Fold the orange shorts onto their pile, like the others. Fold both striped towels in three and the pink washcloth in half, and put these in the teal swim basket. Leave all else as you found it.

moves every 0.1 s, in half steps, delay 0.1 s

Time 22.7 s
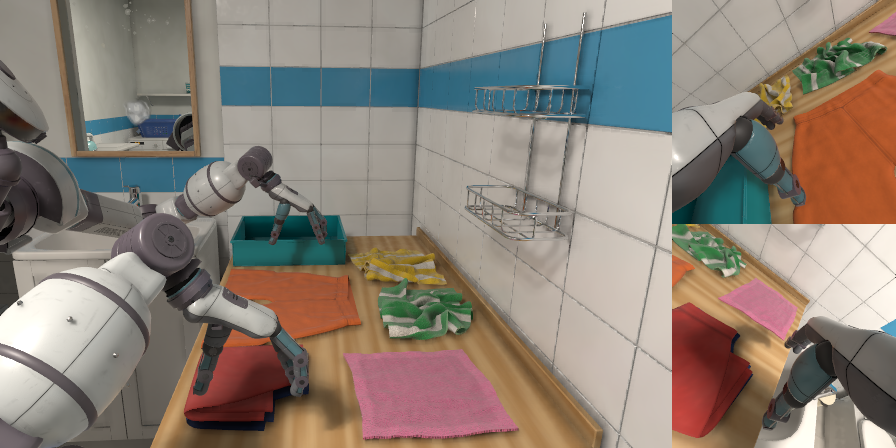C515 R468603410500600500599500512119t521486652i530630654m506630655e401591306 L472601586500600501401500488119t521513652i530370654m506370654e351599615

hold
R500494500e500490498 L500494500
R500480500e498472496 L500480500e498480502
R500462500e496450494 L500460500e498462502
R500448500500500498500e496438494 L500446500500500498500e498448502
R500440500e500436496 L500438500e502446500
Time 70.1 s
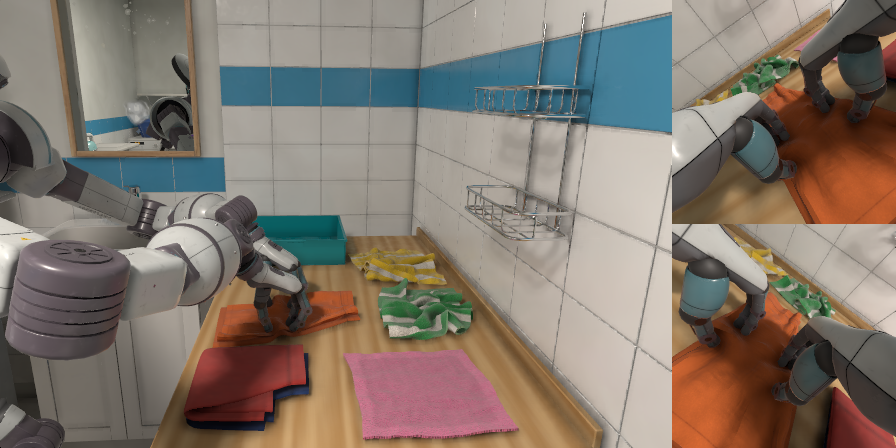C515 R468627506498600509595499533032t521529653i530579654m506584654e424555379 L465628536502600492400502509038t521474653i530415654m506416654e352595617

Rt500505500i500497500 L500508502t500494500i500504500m500505500
Rt500505500i500497500m499496500 Lt500494500i500505500m500505500
Rt500505500i500496500m499496500 L500510502t500494500i500505500m500505500
Rt500506500m500496500 Lt500494500i500505500m500505500
Rt500506500i500496500m500496500 Lt500494500i500505500m500505500
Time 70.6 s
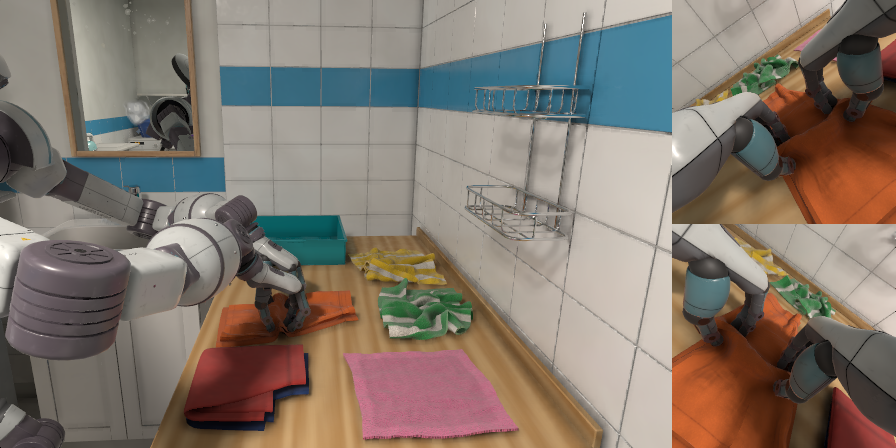C515 R468627506498600509594499533021t521534653i530574654m506578654e424555379 L464628536502600492400502509026t522469654i530422655m506422654e352595617

Rt500506499i500496500m500496500 L502510502t500493500i500505500m500505500
Rt500507499i500496500m500496500 Lt500493499i500505500m500505500
Ri500495500m500496500 Lt500492499i500506500m500505500
Rt500505500i500495500m500496500 Lt500493500i500506500m500505500
Rt499500500i500494500m500495500 L500508502t500494500i500506500m500505500
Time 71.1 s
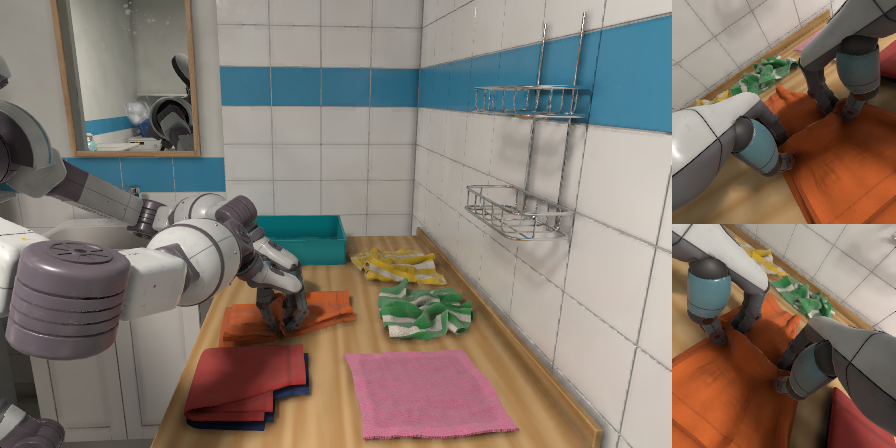C515 R468627506498600509595499533011t522539653i530569655m506573654e424555379 L465628536502600492400502509012t522461654i530429655m506428655e352595617

Ri500493499m500495500 Lt500499500i500507500m500500499
Ri500492499m500495500 L500510502t500499499i500508499m500499500
Rt500504500i500496499m500499500 Lt500491498i500506498m500503499
Rt501514497i499491497m500497499 L500510502t501481495i499511495m500507498
Rt502525493i499486494m500493497 Lt502472491i499515492m500509496
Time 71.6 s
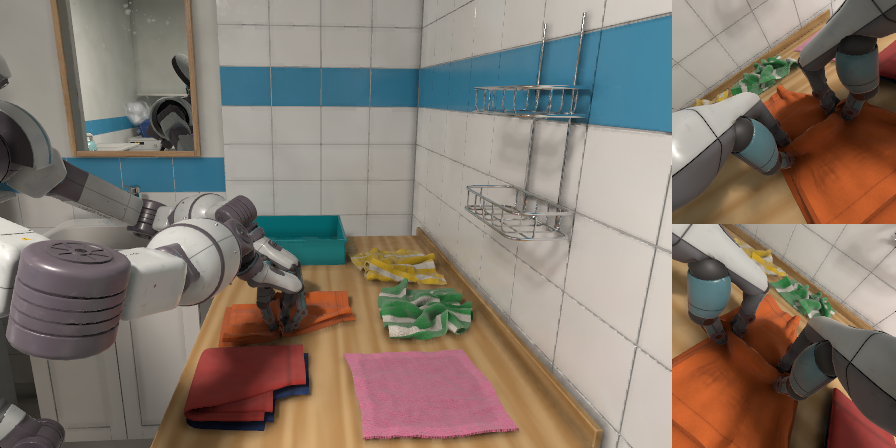C515 R468627506499600509595498533008t521538654i530563655m506570655e424555379 L465628536502600492400503509007t522461654i530436655m506430654e352595617

Rt503531489i498482492m501490496 Lt503469489i499517492m501510496
Lt503470489
hold
Ri493489495
Rt504530490m500493497
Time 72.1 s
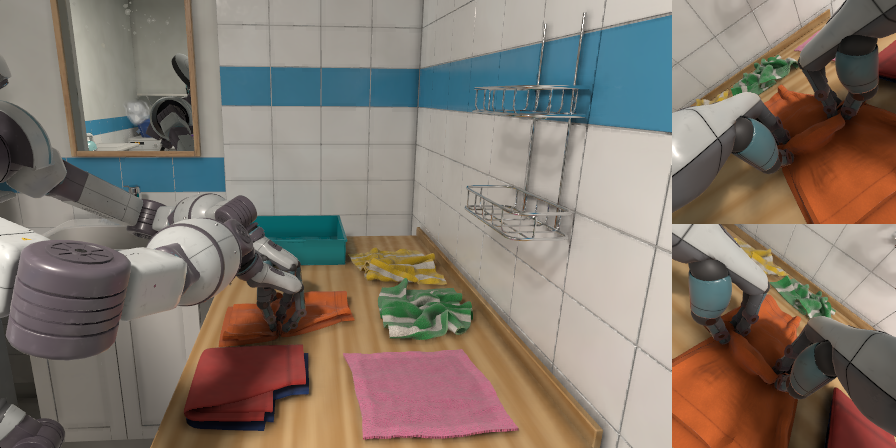C515 R468627506498600509595499532000t520540654i535557653m506566654e424555379 L465628536502600492400503509003t523457653i532434656m506433654e352595617

Ri494487494
hold
Rt505530490i497484493m500492497
Rt505530489
L500512502
R502510496m501492496
L500510502
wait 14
R502504496 L502502502
R502496496 L502494502
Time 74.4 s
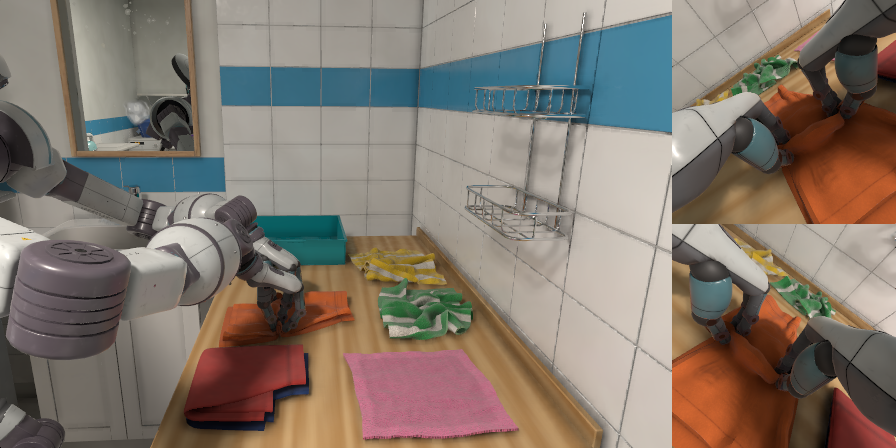C515 R468627506498600509595499533000t519541654i531559654m506565654e424555379 L464628536502600492400503509003t523457653i532434656m506433654e352595617

R502486498 L502486502
R502478498 L502476502
R502470498 L502468502
R502466498 L500464502
R502462500 L500464502
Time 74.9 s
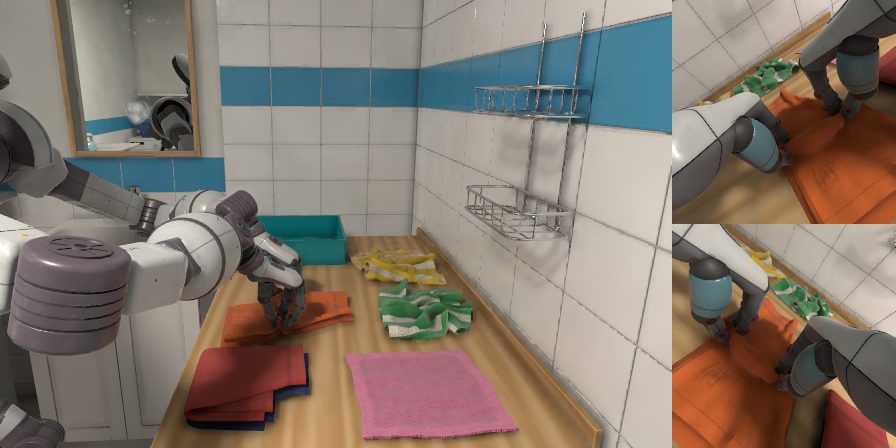C515 R468623506498600509595499533000t519542654i531559654m506565654e424553378 L465624536502600492400502509003t523457653i532434656m507433654e353594617

R502462500 L502462502
R502462500 L504460500
R502462498 L502458500
R502460500 L502460500
R502462500 L502460502
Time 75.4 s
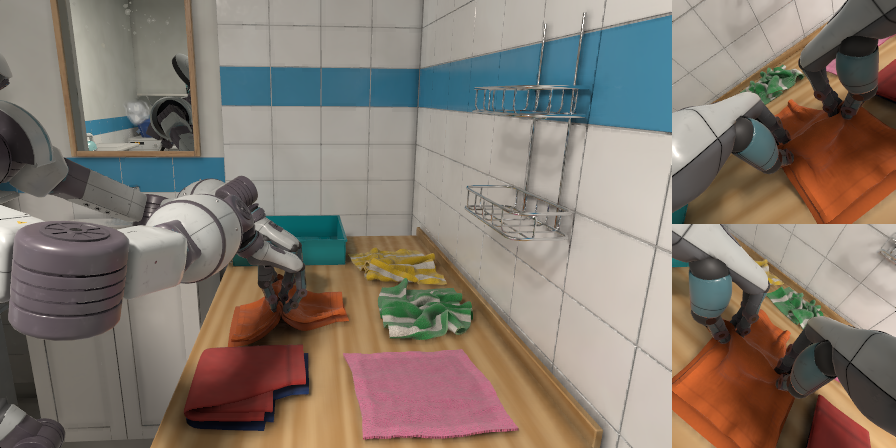C515 R469613506498600509595499532000t519542654i531559654m506565654e425548378 L465614537502600492400502509003t523457653i532434656m507433654e356591618

R502464500 L502462502
R502466500 L500466502
R502468500 L500468500e510482504
R502472500 L500470500
R502476500 L502474500
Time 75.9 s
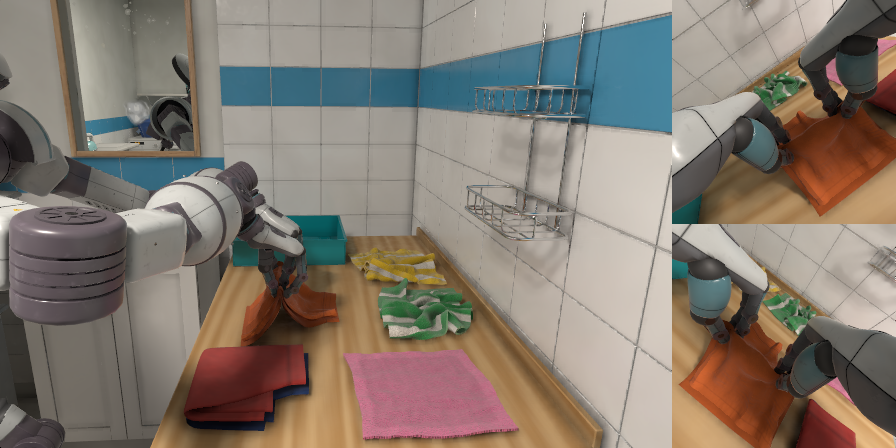C515 R469604506498600509595499532000t519542654i531559654m506565654e425543378 L466605537502600492400502509003t523457653i532434656m507433654e359588618

R500482500 L502482500
R500488500 L502488502
hold
R500500498
hold
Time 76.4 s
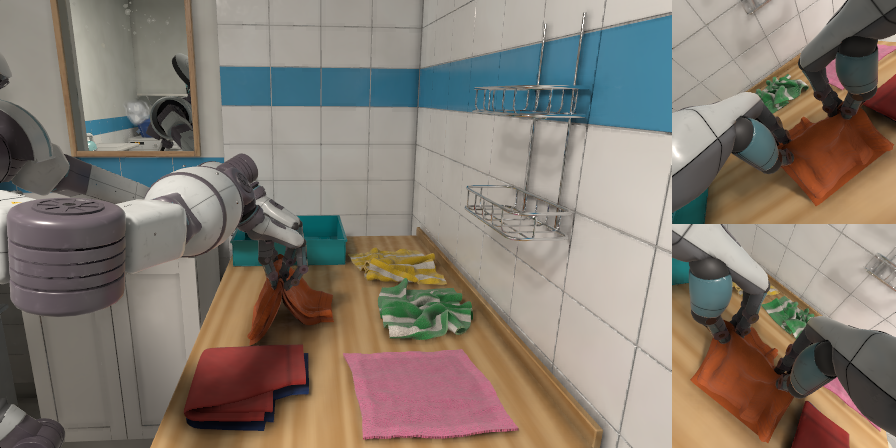C515 R470600506498600509595499533000t519542654i531559654m506565654e425541378 L466601537502600492400502509003t523457653i532434656m507433654e360586618

hold
R502488500 L500488500
R502476500 L502476500
R504466498 L504464500
R504464498 L504462500
R506458498500500498500 L506458498
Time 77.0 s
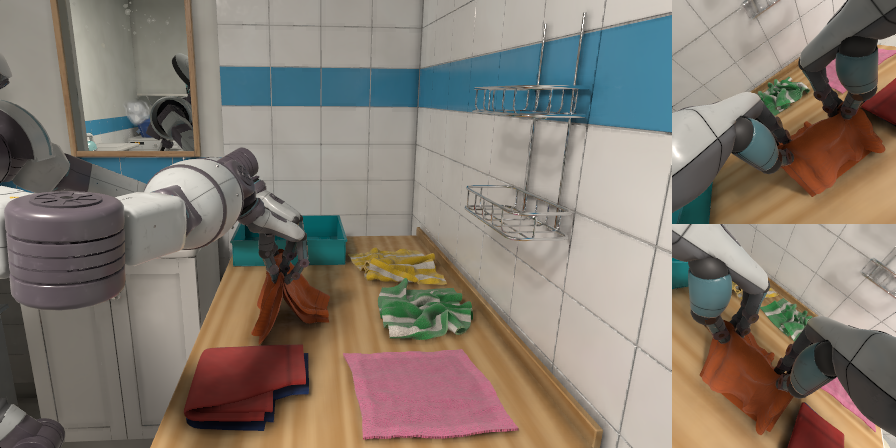C515 R470596506498600509595499533000t519542654i531559654m506565654e426539378 L467596537502600492400502509003t523457653i532434656m507433654e362584618

R506454498 L506456498
R506454496e500470496 L506454496498500500500
R508452494e500468496 L506452496
R508452494 L506452494
R508456492500500498500 L508454494
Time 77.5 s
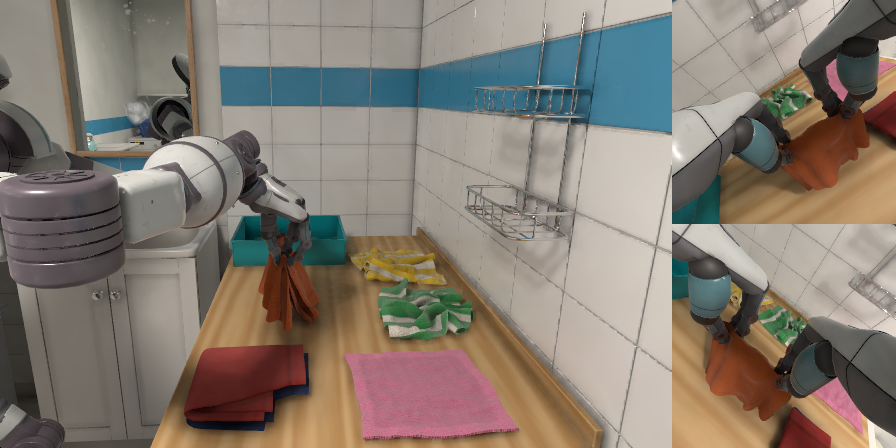C515 R472584505499600509595498532000t519542654i531559654m506565654e426533377 L468585536502600491400503508003t523457653i532434656m507433654e367581617

R510458492 L510456490500500498500
R510462490 L510462490
R510468490 L511470488e520482493
R511476486500500498500 L511476488
R513484481t506530489 L513482481500502498500
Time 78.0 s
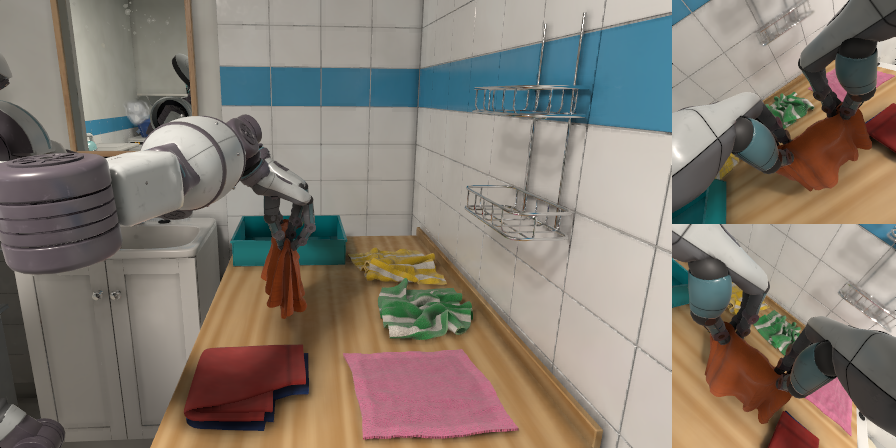C515 R474575503500600509595497532000t519542654i531559654m506565654e425528376 L471575533503600491400503508003t523457653i532434656m507433654e373577614

R515488471500500498500 L515488471
R518490457502500498500 L518488457500500496500
R518490447502500496500 L518490447
R519492435 L519490437500500496500
R521490431 L521490433
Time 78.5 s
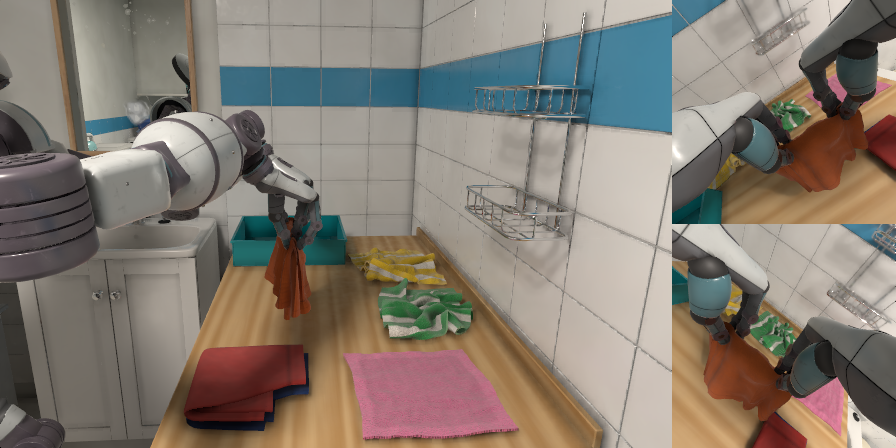C515 R479572494503599510594494532000t519542654i531559654m506565654e422527369 L475572524504599491401505509003t523457653i532434656m507433654e380576608

R523492429500500498500 L521492429
R521494427500500496500e465500442 L521496429500500498500
R519498429e464500444 L519496431498500496500
R517498431502500498500e464500448 L517496433
R517498437502500498500e468504457 L515498439500500496500
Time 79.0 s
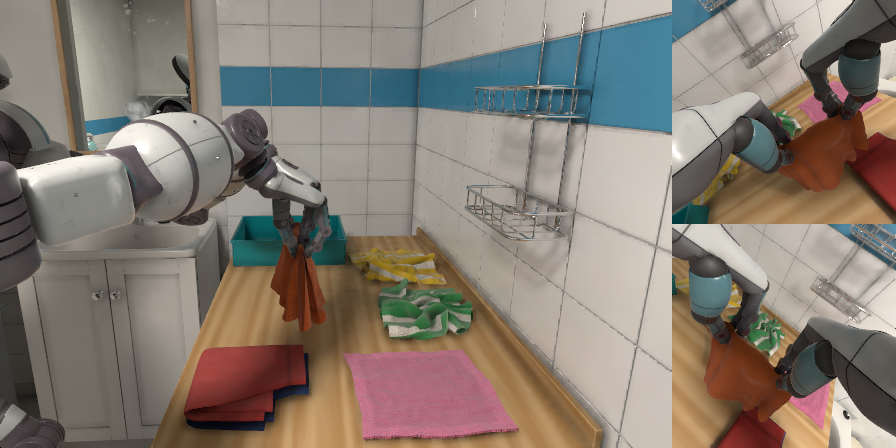C515 R484571476505599510594492532000t519542654i531559654m506565654e414528355 L480571506507599490401508509003t523457653i532434656m507433654e391576596

R515498441e468502459 L515498443500500496500
R514502445500500498500e472502465 L512502447
R514504447 L514500449500502496500
R512504448500500496500 L512504448
R512502448 L512504448500500496500e520498467
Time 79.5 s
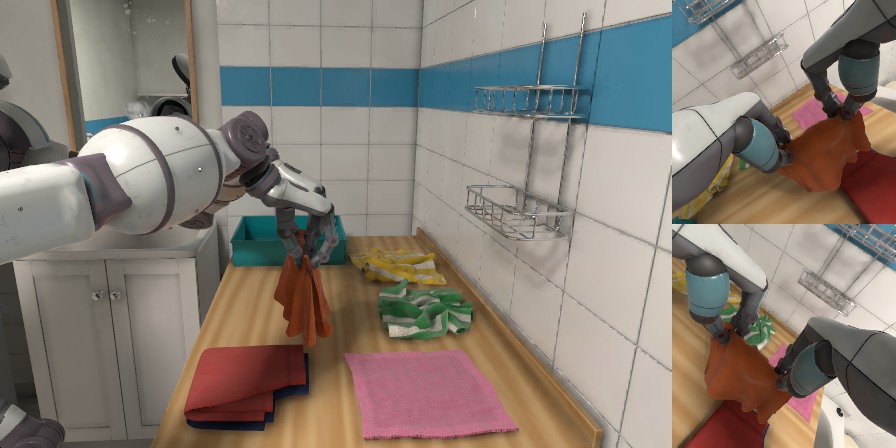C515 R488571462506599511594490532000t519542654i531559654m506565654e406528345 L484571492509599491401510509003t523457653i532434656m507433654e398576585

R512504450 L510504452
R510506452500500498500 L510504454
R510506454 L510506458498500498500m500508496
R508506458500500498500 L510506458
R508506460 L508506462500500496500
